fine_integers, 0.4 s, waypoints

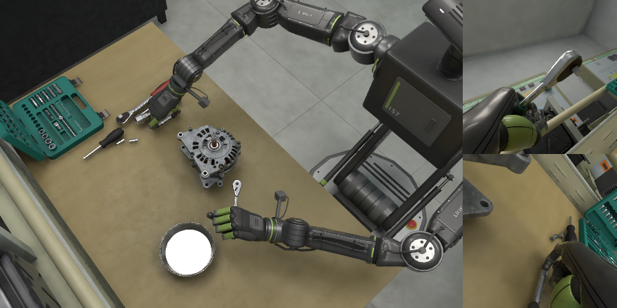R 527 -555 753, 2 -14 -99, 100 -3 2, 31, tips 15 15 111, 16 78 112, 7 44 73, -10 40 65, -22 39 59. L 665 -146 913, 74 -58 -34, -21 28 -94, 0, tips 26 -67 106, 21 -44 62, 5 -40 64, -10 -36 59, -18 -33 50. Camera 855 181 1968, -30 -37 -88, -76 65 -1
52748,-55532,75252,21717,20994,-1315,3096,1515,1497,11122,1558,7827,11176,657,4360,7334,-977,4022,6532,-2150,3898,5919,66526,-14573,91302,-8801,20188,-13595,0,2621,-6668,10626,2101,-4446,6243,522,-3993,6356,-1026,-3588,5888,-1784,-3344,5042

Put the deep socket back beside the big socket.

52745,-55532,75267,21711,20993,-1316,1293,1515,2101,10949,1560,7325,11023,658,4364,6802,-973,4020,6004,-2039,4028,5490,66530,-14585,91317,-8823,20214,-13586,0,2703,-8385,9109,2006,-3977,6127,527,-4019,6301,-1152,-3806,5724,-1596,-3641,4921
